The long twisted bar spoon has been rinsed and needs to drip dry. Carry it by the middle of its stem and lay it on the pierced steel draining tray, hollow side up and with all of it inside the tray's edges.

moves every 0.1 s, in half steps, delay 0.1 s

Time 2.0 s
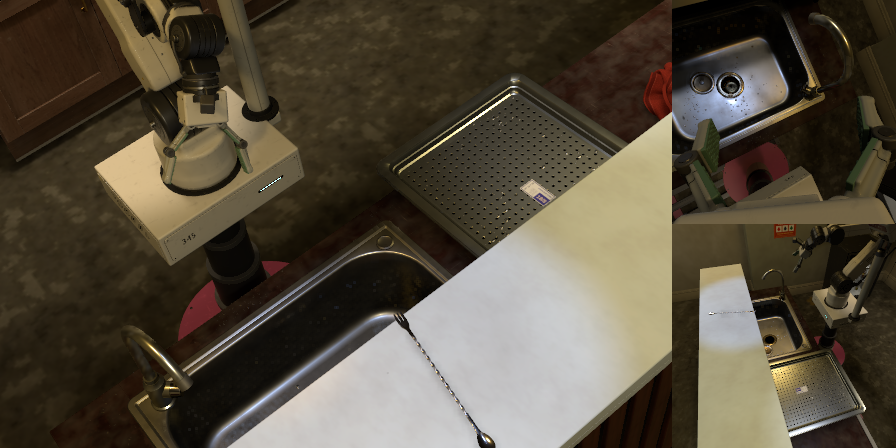C550 R398804531492582443412468466126e328750671

hold
B500500505
B500500518
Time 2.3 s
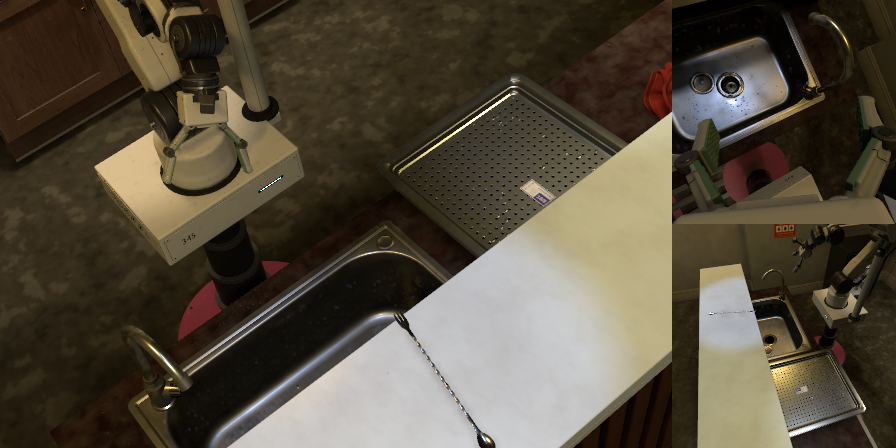C550 R398804531492582443412468466126e328750671

B500500535
B500500550
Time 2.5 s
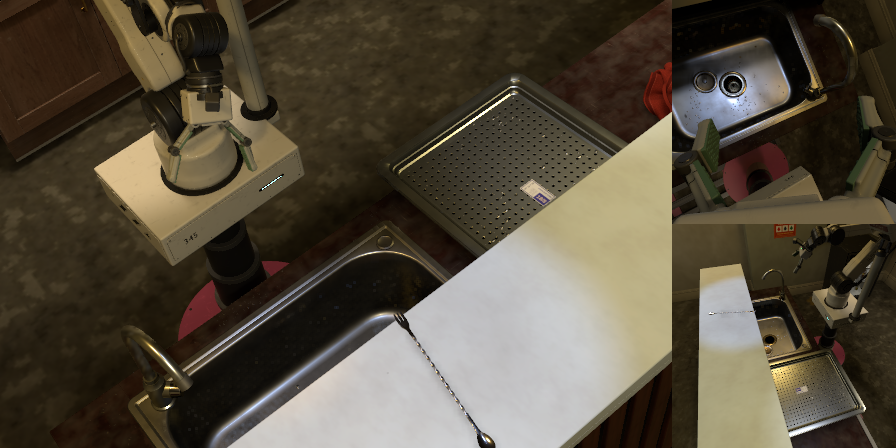C550 R401804533494582443413468463126e327750670

B500500560
B500500564
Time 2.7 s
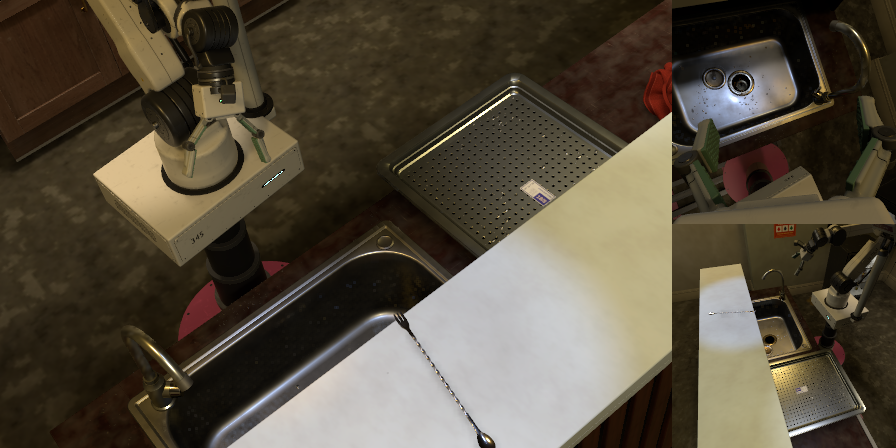C550 R408804536499582442416467456126e323750667

B500500564
B500500558
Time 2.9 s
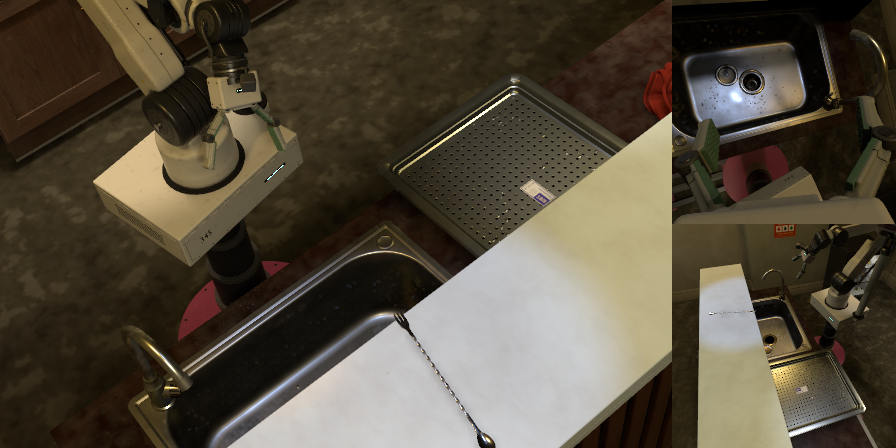C550 R417804541504582443421467448126e319749663

B500500547
B500500532
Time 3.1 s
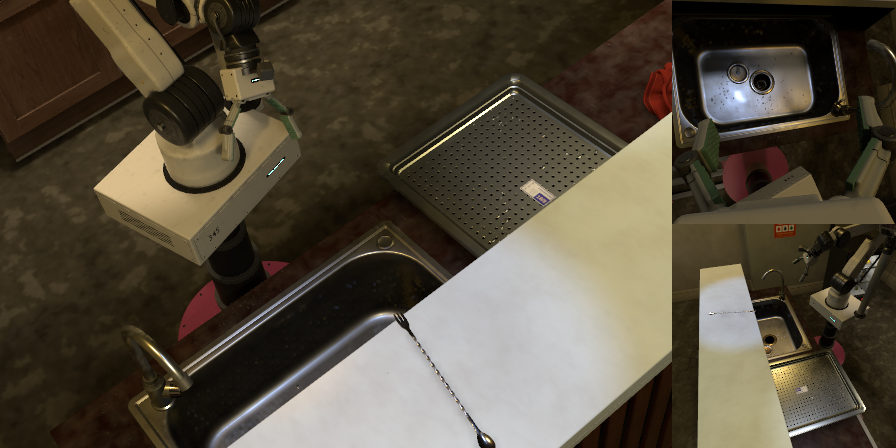C550 R423804546509582443426467441126e315749659

B500500515
hold
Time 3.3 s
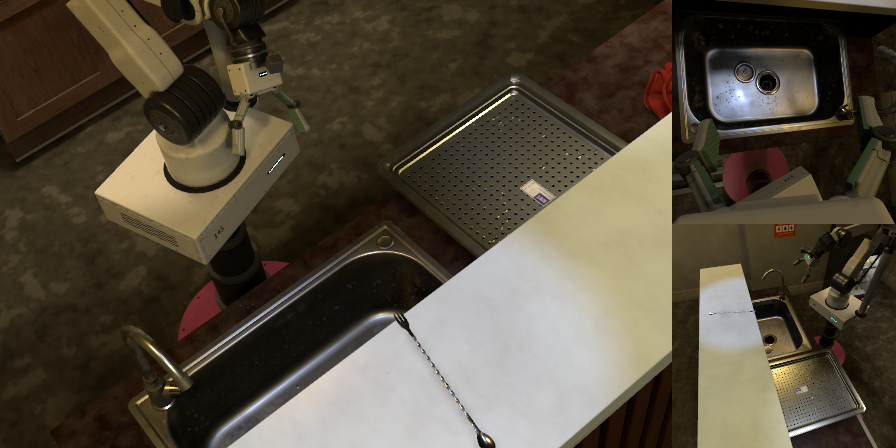C550 R427804549512582444429467438126e314749656

hold
hold
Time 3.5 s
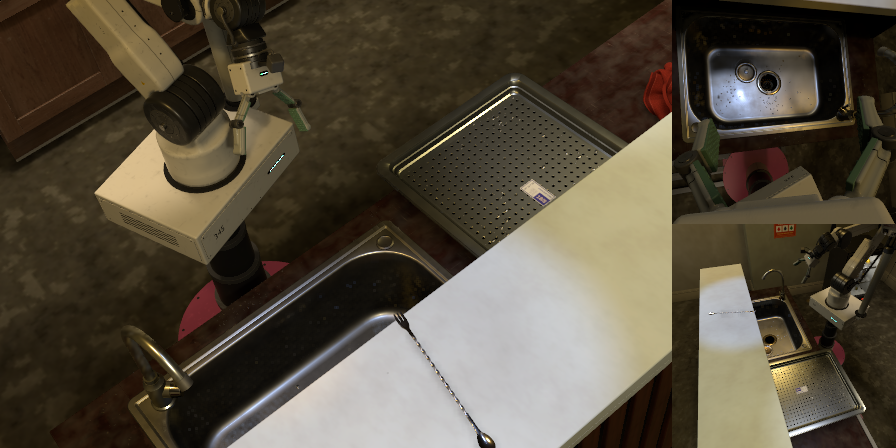C550 R427804549512582444429468438126e313749656

hold
hold
R500506500
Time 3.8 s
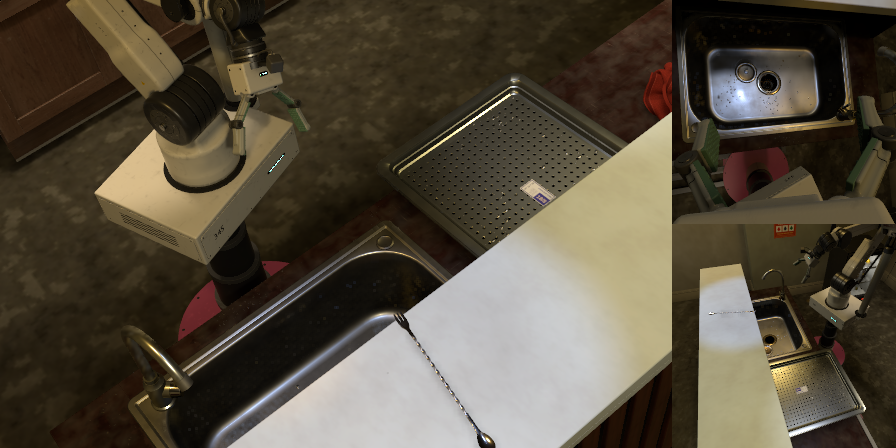C550 R427804549512582444429468438126e313750656

R500518500e500518500
R500534500e500536500
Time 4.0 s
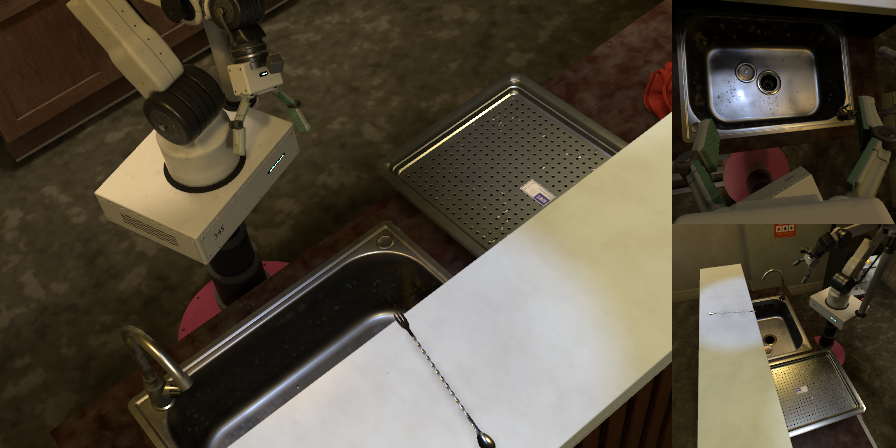C550 R427804549512582444429468438126e313750656

R500550500e500550500
R500562500e500552500
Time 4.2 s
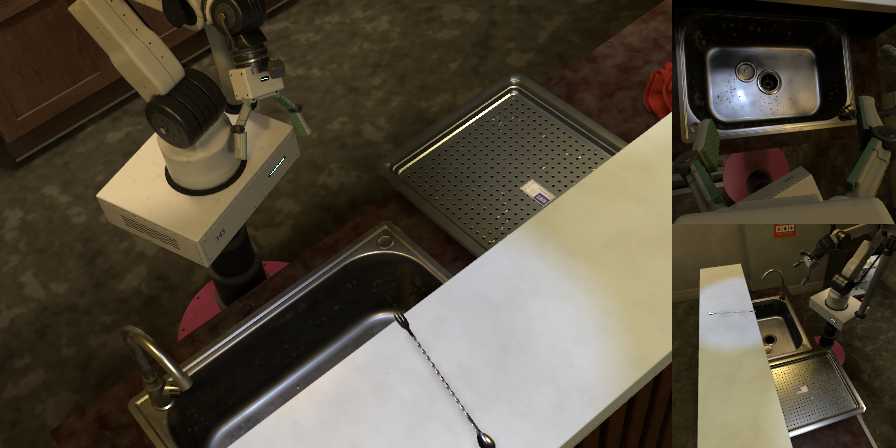C550 R427808549512582444429468438126e313752656

R500560500e500552500
R500556500e500552500
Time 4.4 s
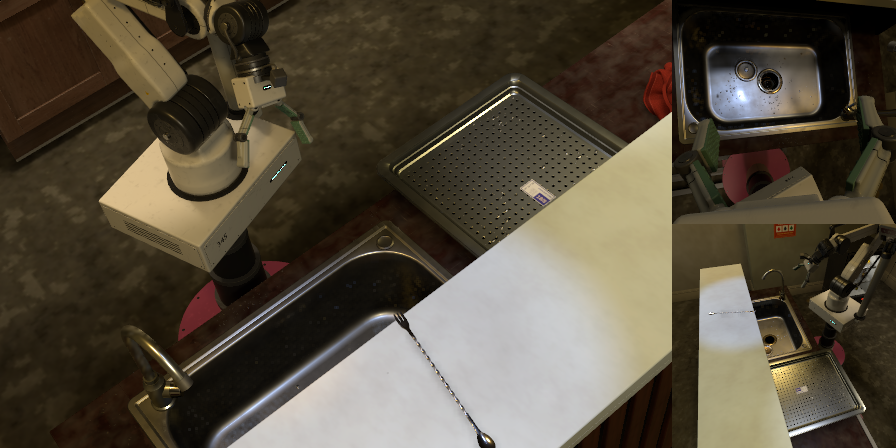C550 R427814549512582444429468438126e313757656

R500550500e500552500
R500552500e500552500
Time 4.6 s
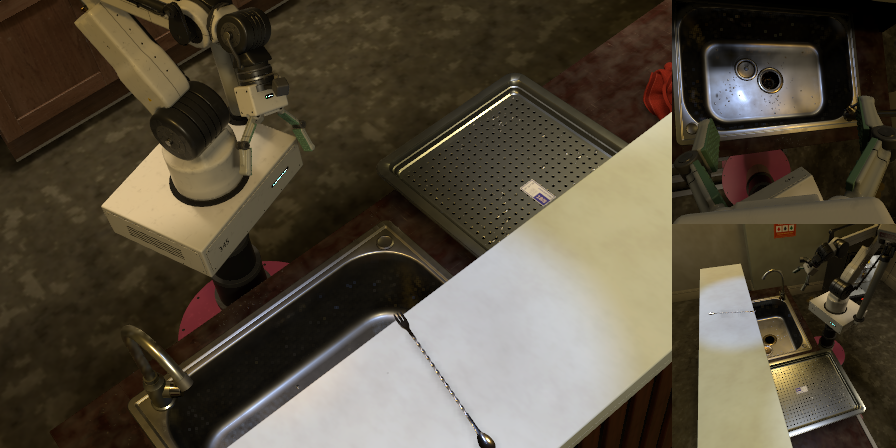C550 R427819549512582444429468438126e313761656

R500552500e500552500
R500550500e500552500
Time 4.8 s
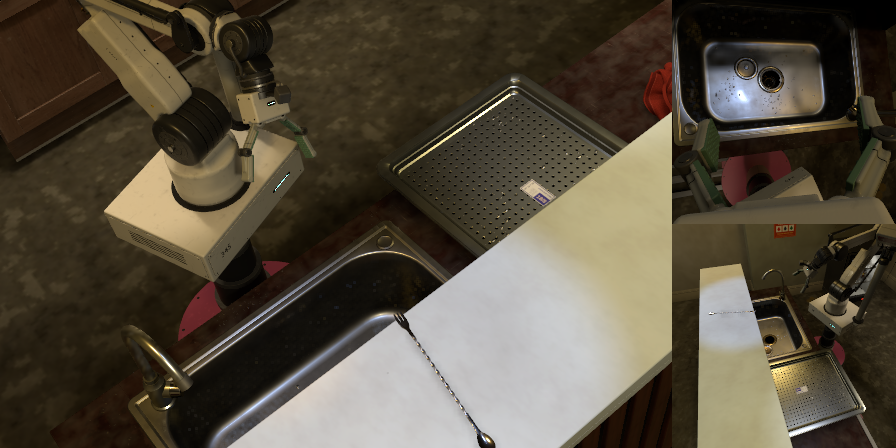C550 R427823549512582444429468438126e313766656

R500550500e500552500
R500548500e500552500
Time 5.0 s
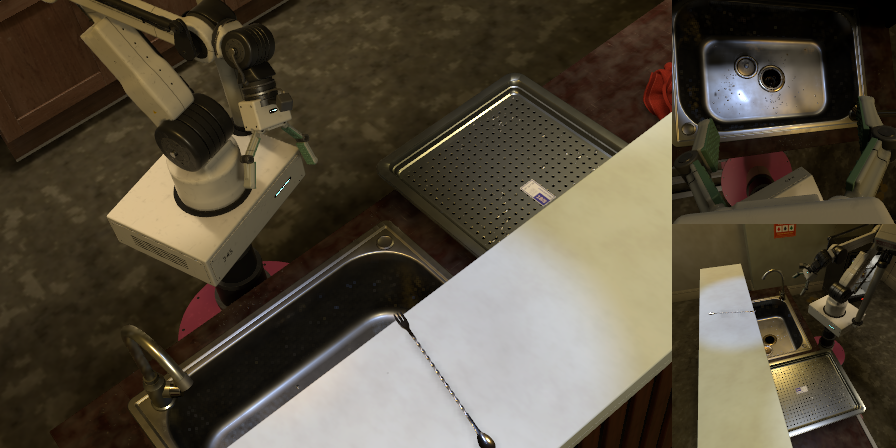C550 R427828549512582444429468438126e313771656

R500538500e500552500
R500524500e500534500
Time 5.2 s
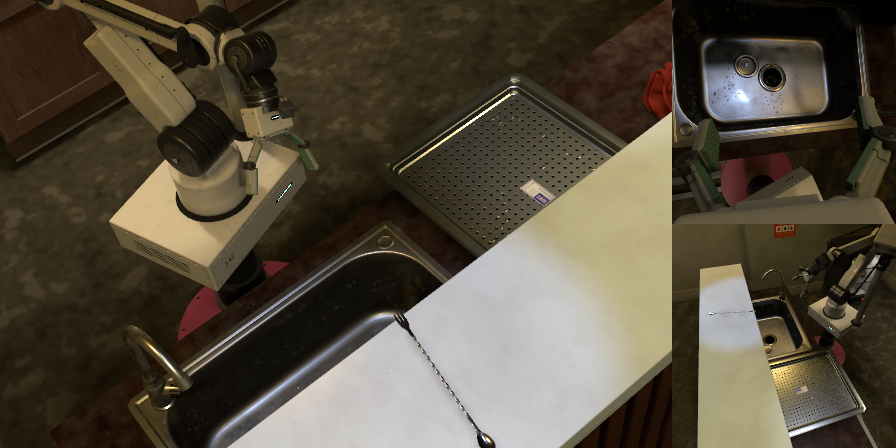C550 R427832549512582444429468438126e313775656

R500510500
hold
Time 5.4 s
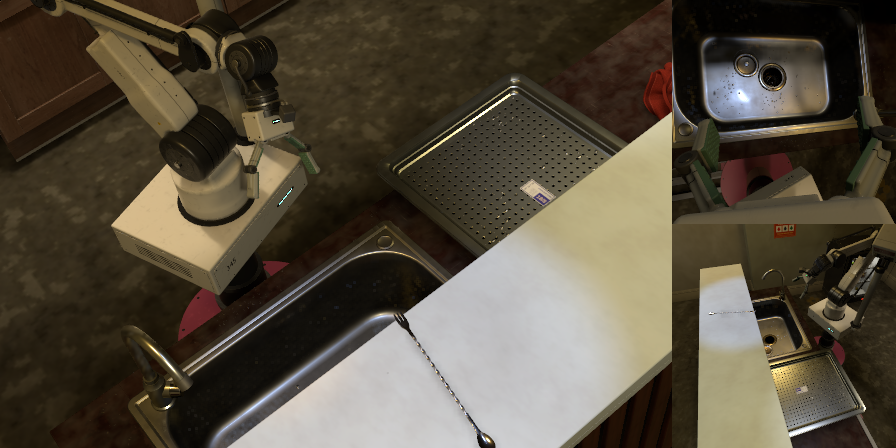C550 R427834549512582444429468438126e313779656

hold
R509496488500500500460
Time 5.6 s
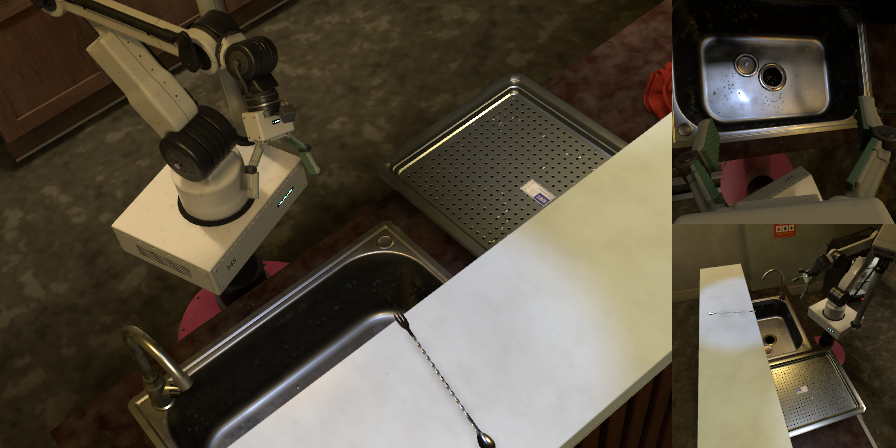C550 R427834549512582444429468438126e313779656

R519490473500500500460
R533482453501502496460
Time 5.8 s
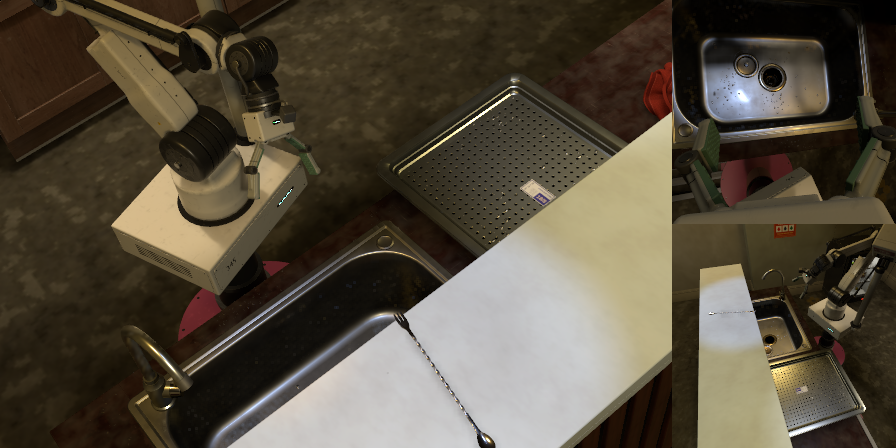C550 R427833548512582444429468438122e314779656

R543476437500504494460
R554472420499508491470
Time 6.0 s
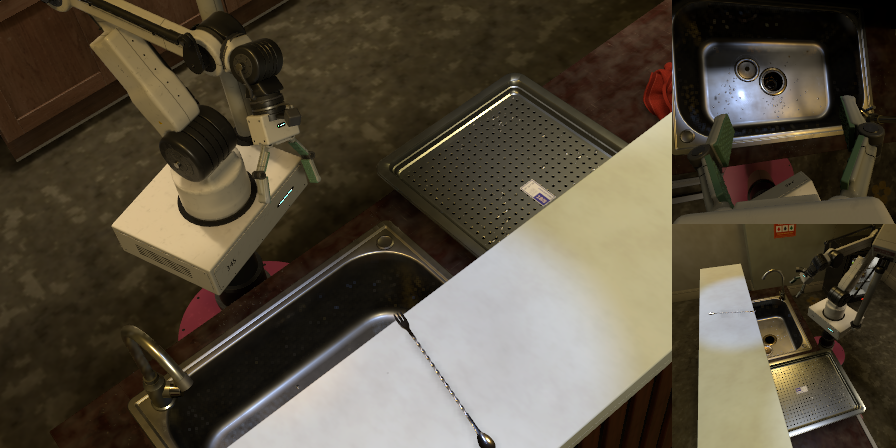C550 R430832543512582444428469438097e318776655

R564470407500508489500
R571472399501508487500
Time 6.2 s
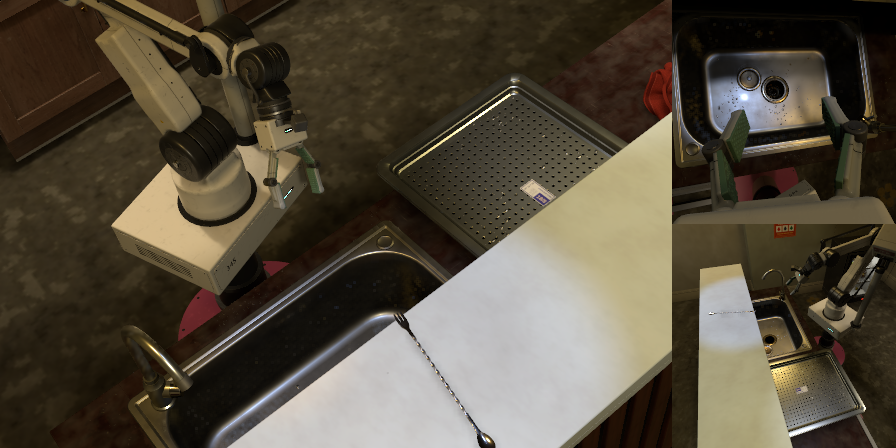C550 R435829536513582444426471440074e325772653

R573472393501508485500
R576476392501508485500
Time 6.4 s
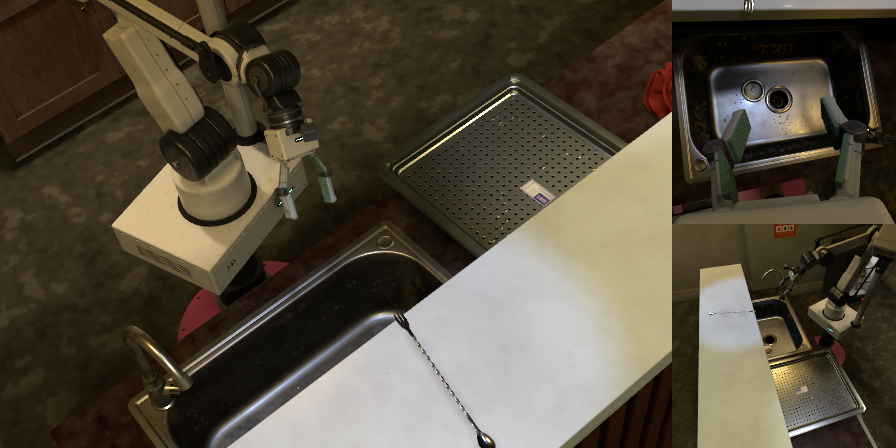C550 R442827527515581444423474442074e335767648

R576480392501508485500
R576482392499510485500
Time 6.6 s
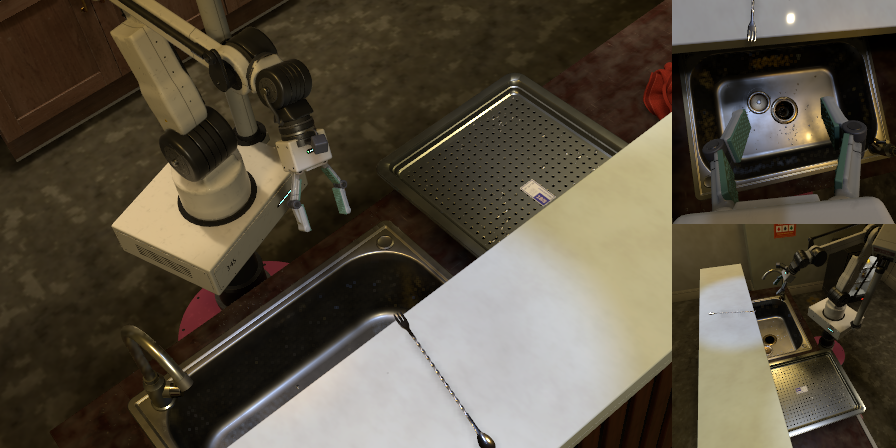C550 R449825517517581444421478443074e344762642

R573484393499510485500
R576488392501508485500
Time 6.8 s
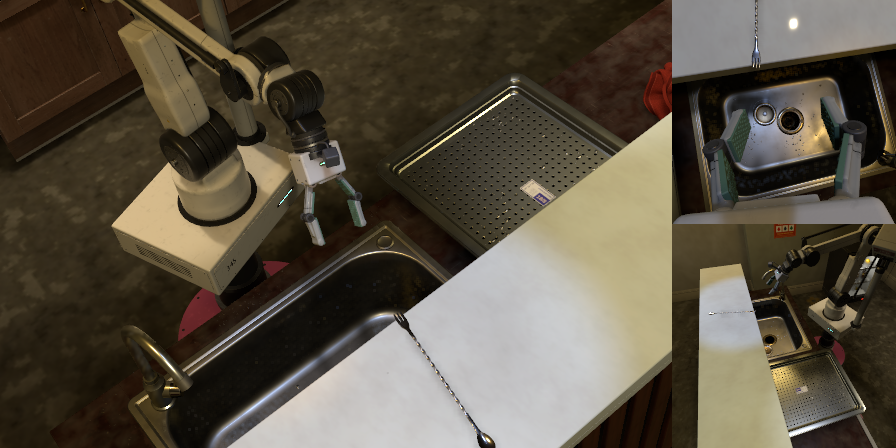C550 R455823508519581444418481446074e352759635

R576490392501508485500
R576494392501508485500
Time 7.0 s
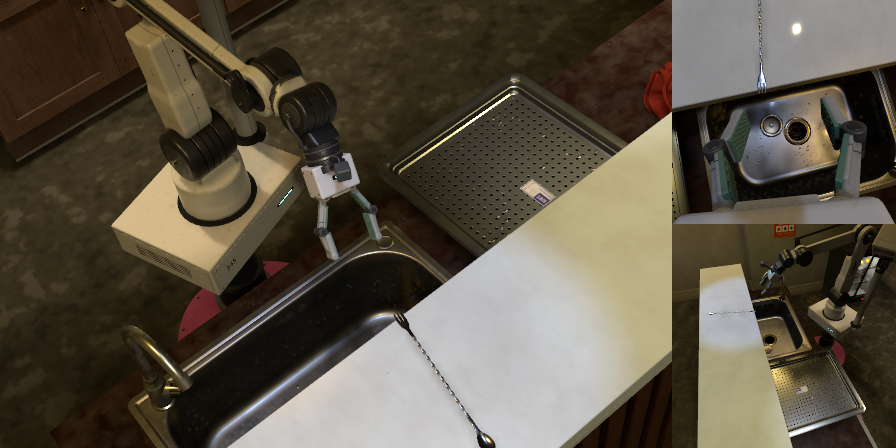C550 R462822498521580444416485448074e360758628

R576496392501508485500
R576500392503508486500
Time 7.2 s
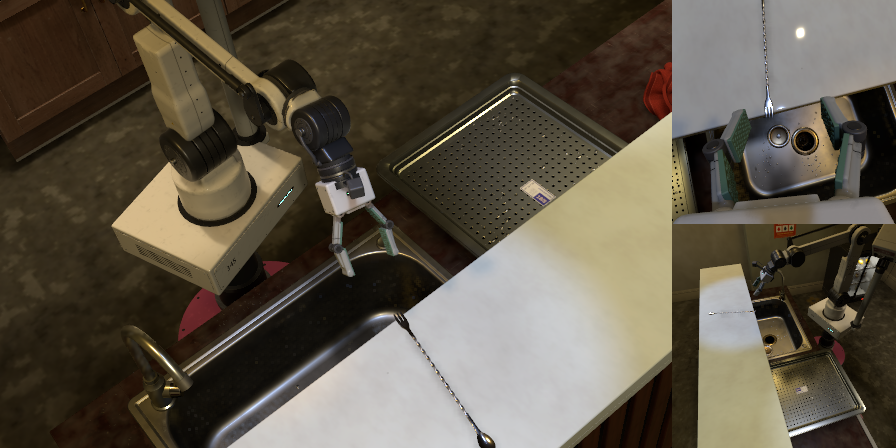C550 R469821489523580444414489450074e367757620

R573502393503508486500
R567504404502508488500
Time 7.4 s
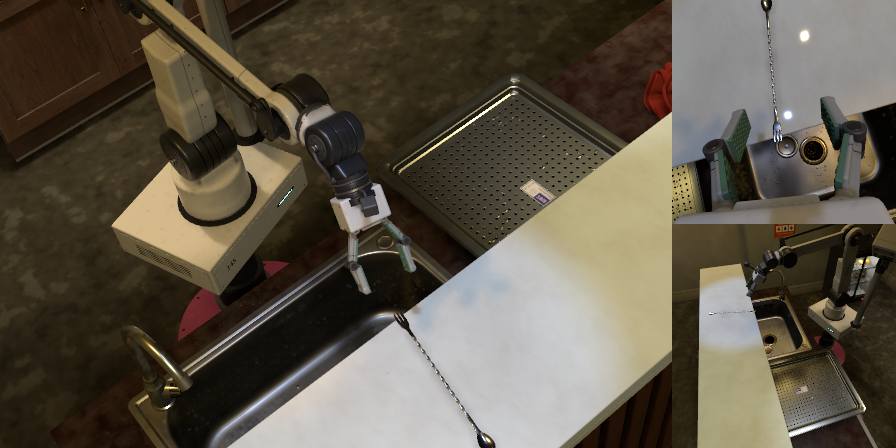C550 R476822479524580445412493452074e375757612

R559506418500506489500
R547506433501504492500
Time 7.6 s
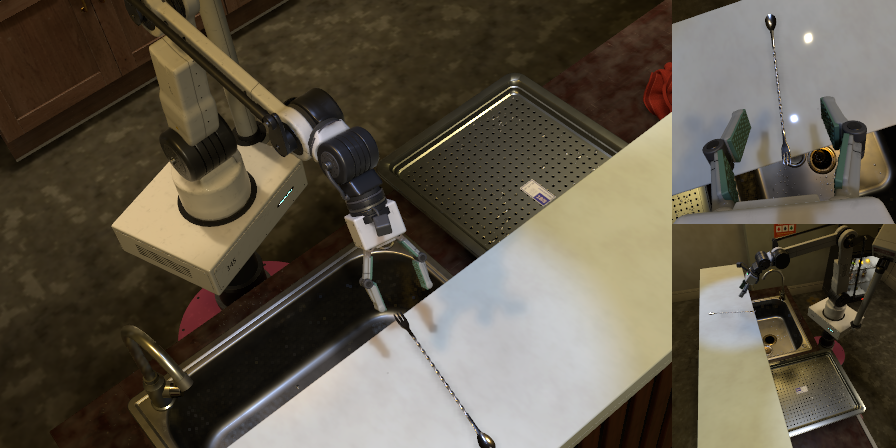C550 R481822471526579445411497454074e381759604

R535506447500502494500
R524504464
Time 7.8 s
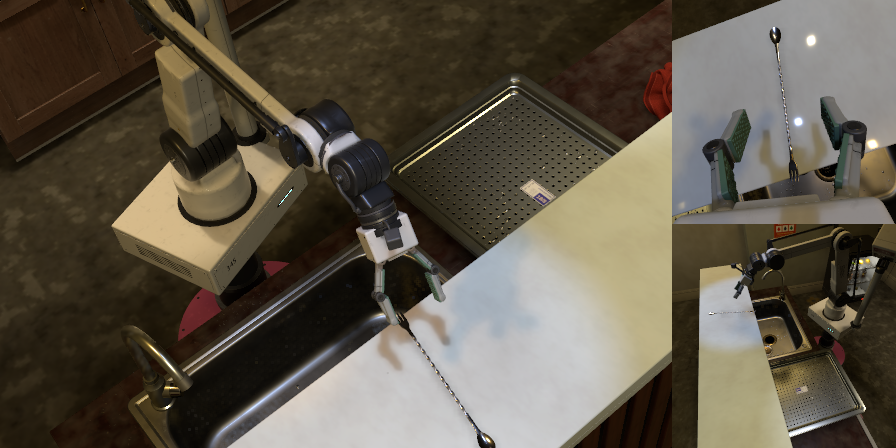C550 R486823465527579445411499455074e386760598

R518504477
hold
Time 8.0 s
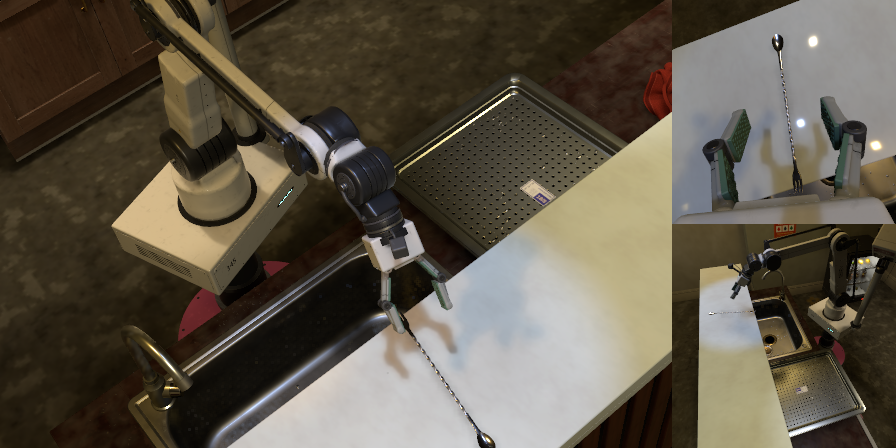C550 R488823462527579445410500456074e389761595

hold
hold
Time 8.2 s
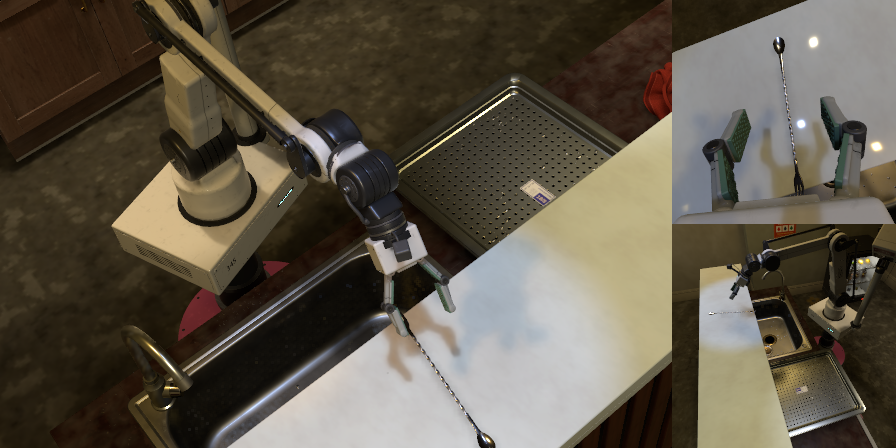C550 R488823461527579445410500455074e390762593

hold
R505518493500500500460
R508538484500500500460
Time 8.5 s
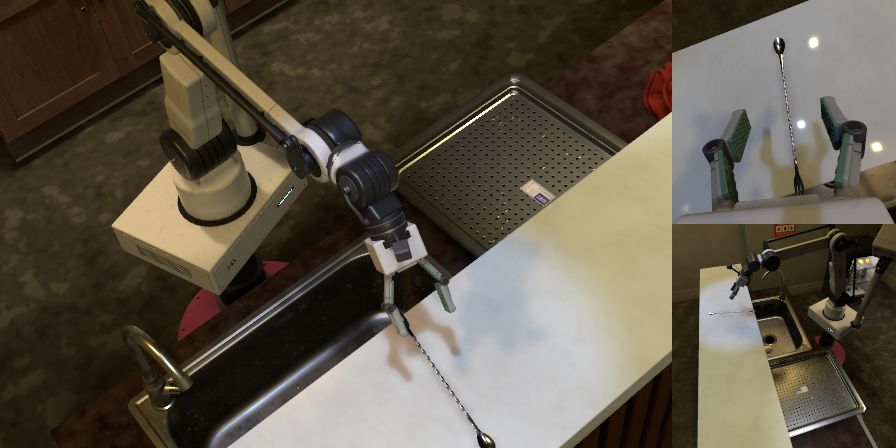C550 R488823461528579445410500455074e390762593

R515566473500500500460
R519586469500500500467
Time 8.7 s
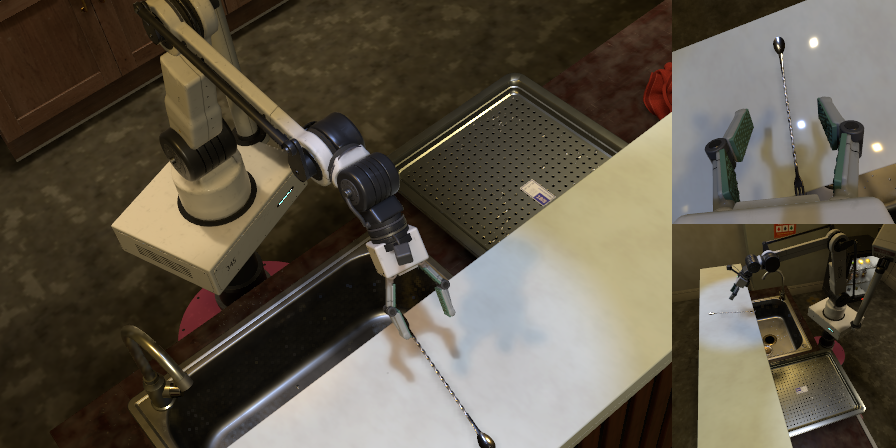C550 R489826460528578444410500455063e391762592

R518598470
R516602474
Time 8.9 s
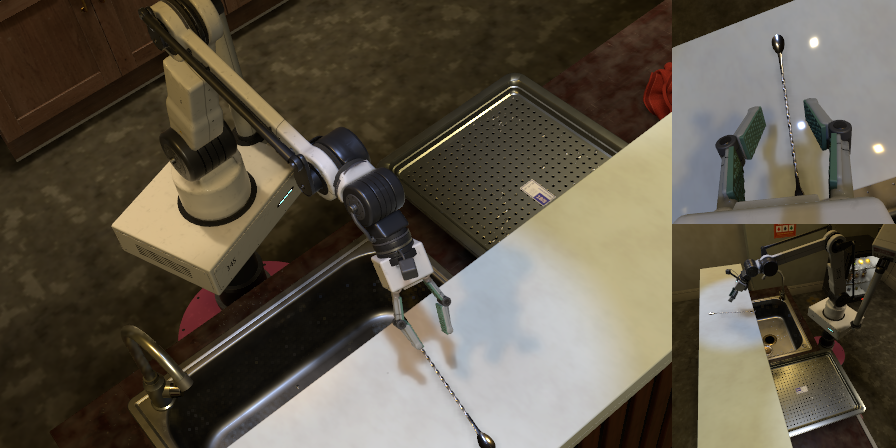C550 R491833457528578444410500455036e393764589

R512592481
R507576488500500500500
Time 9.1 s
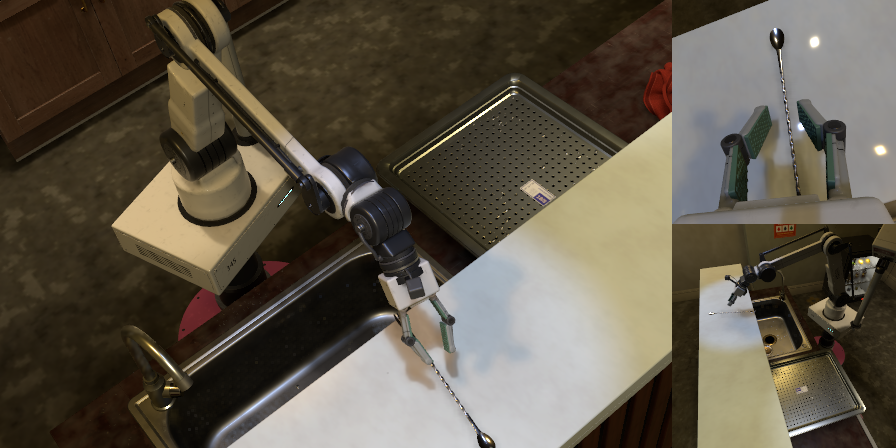C550 R492842454528578444410500455030e396765585

R504554495
R501536498
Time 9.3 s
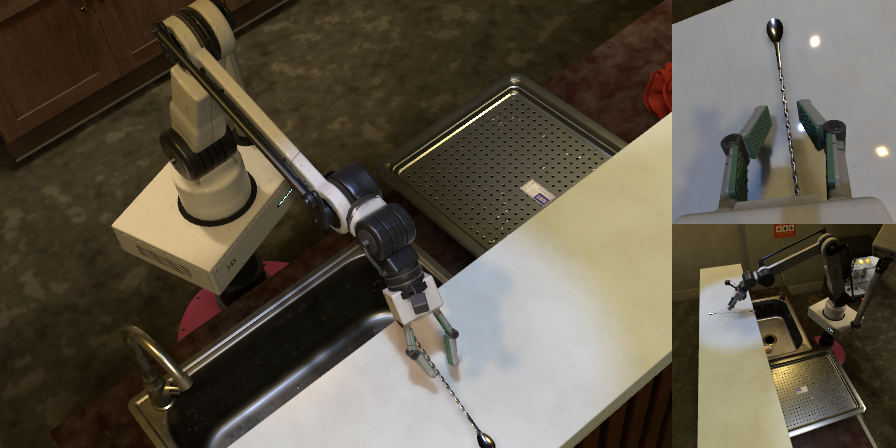C550 R493850453528578444410500455031e398767583

R500520500
hold
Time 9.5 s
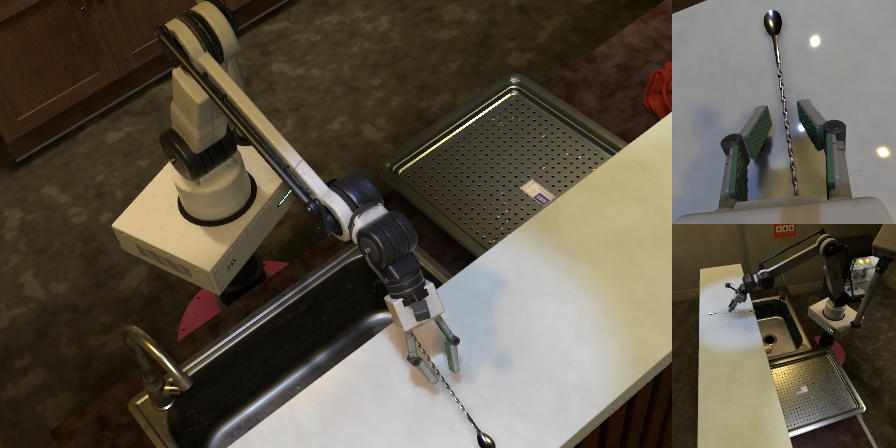C550 R493853453528578444410500456031e399767582

hold
hold
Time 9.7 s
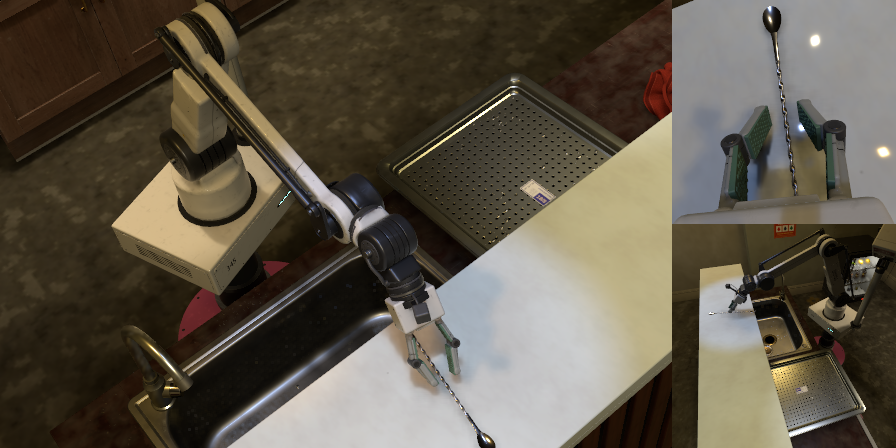C550 R493854453528578444410500455031e399768581

hold
R502502501
R502506501
R502510501
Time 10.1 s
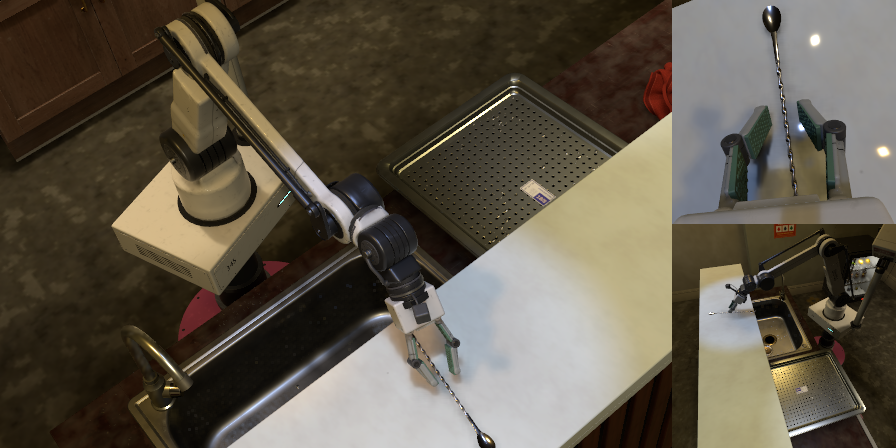C550 R493854453528578444410500456031e399768581

R502514501
R502514501
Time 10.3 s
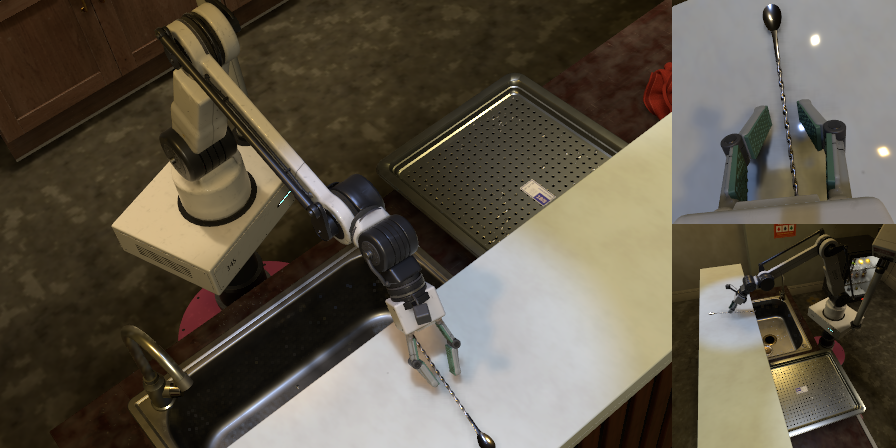C550 R493855453528578444410500456030e400768581

R502514501
R502512501
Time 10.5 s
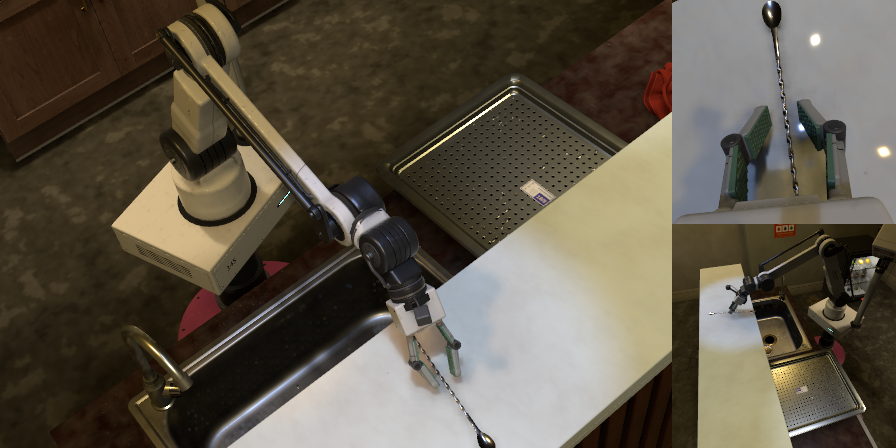C550 R493857453528578444410500455030e400768581

R500514500
R500514500
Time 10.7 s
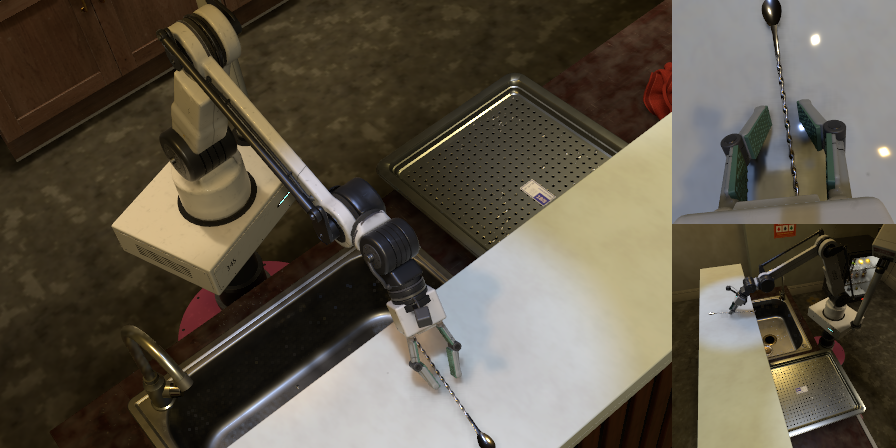C550 R494858453528578444410500455030e400768580

R500514500
R500500500
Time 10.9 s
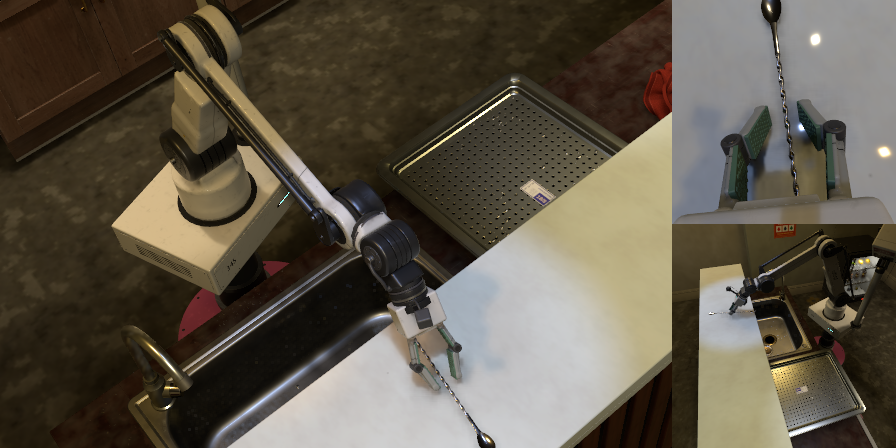C550 R494859453528578444410500455030e400768580

hold
hold
